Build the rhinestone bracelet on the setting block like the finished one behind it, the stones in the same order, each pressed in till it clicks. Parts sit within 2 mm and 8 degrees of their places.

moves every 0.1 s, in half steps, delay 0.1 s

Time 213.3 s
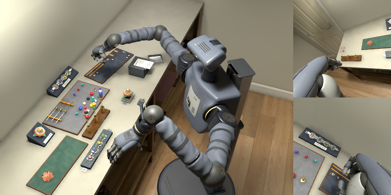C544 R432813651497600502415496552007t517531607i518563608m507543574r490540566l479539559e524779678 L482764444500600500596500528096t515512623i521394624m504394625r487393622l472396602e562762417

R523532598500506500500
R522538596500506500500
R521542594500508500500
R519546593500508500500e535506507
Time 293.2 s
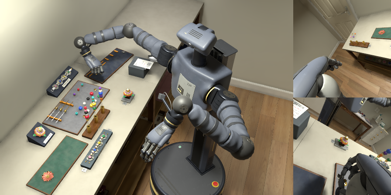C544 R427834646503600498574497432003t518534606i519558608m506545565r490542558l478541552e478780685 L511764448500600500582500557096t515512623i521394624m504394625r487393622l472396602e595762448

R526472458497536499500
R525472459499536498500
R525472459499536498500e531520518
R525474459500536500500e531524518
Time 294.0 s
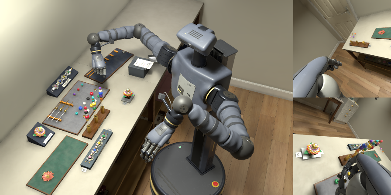C544 R438822628501600497528497404003t518534606i519558608m506545565r490542558l478541552e492787694 L511764448500600500582500557096t515512623i521394624m504394625r487393622l472396602e595762448

R525476459500536500500
R523476460500536500500
R523476460500536500500
R523478460500536500500
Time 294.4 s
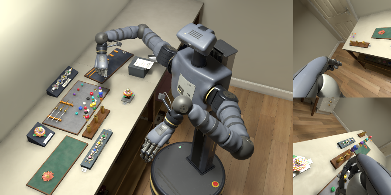C544 R443817619500600497501497400003t518534606i519558608m506545565r490542558l478541552e496788696 L511764448500600500582500557096t515512623i521394624m504394625r487393622l472396602e595762448

R522478458499534498500
R522478458497534499500
R524480457498536501500
R524480457500536500500
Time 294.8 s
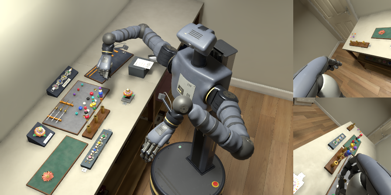C544 R448812610499600497475497403003t518534606i519558608m506545565r490542558l478541552e497788696 L511764448500600500582500557096t515512623i521394624m504394625r487393622l472396602e595762448

R523480455500536500500
R520484455500536500500
R519486453499536498500
R518488451499536498500
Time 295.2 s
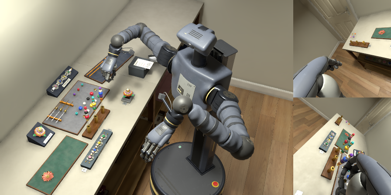C544 R453808600498600497449497414003t518534606i519558608m506545565r490542558l478541552e492785694 L511764448500600500582500557096t515512623i521394624m504394625r487393622l472396602e595762448

R517490449500536500500
R517494447500536500500
R516498446500536500500e435454445
R511506446500536500500
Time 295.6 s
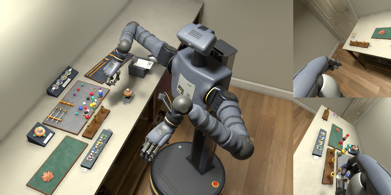C544 R457806589497600498428497430003t518534606i519558608m506545565r490542558l478541552e480778686 L511764448500600500582500557096t515512623i521394624m504394625r487393622l472396602e595762448

R507510446500536500500
R507518446497536499500
R502522445498536501500
R499526447500536500500
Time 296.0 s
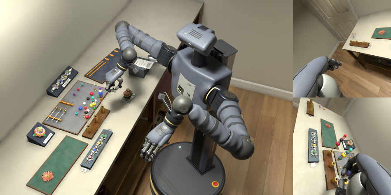C544 R459808577497600498412496452003t518534606i519558608m506545565r490542558l478541552e466768669 L511764448500600500582500557096t515512623i521394624m504394625r487393622l472396602e595762448

R495532449500536500500e456472401
R492536451500536500500e465478401
R490538452500536500500
R487542451500536500500
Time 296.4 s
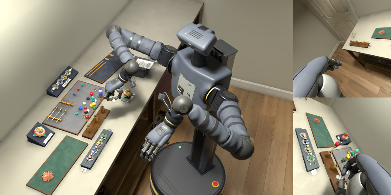C544 R458815566496600500403496477003t518534606i519558608m506545565r490542558l478541552e456762648 L511764448500600500582500557096t515512623i521394624m504394625r487393622l472396602e595762448

R485544452500536500500
R482548453498536501500
R480552454498536501500
R478556455500536500500
